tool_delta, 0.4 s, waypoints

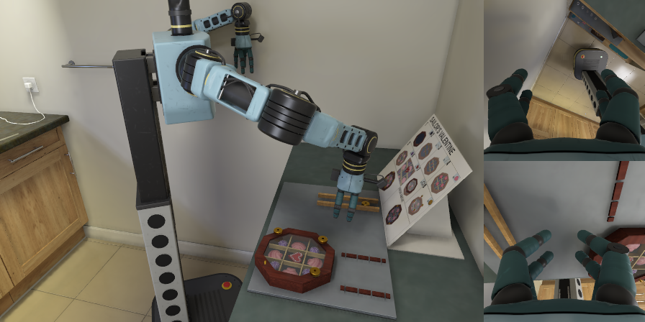R 269 573 815, -9 100 3, -36 0 -93, 37, tips 19 -26 132, 19 27 131, -19 25 131, -19 -26 131. L -5 286 1474, 0 100 0, 25 0 -97, 106, tips 19 61 131, 19 -61 131, -19 -61 131, -19 61 131. Base. Camera 662, -2 44 90, 100 4 0

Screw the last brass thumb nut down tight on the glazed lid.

R531426504491501395501t500500500i500500500m500500500r500500500 L500500500500500500501t500500500i500500500m500500500r500500500 B500500500
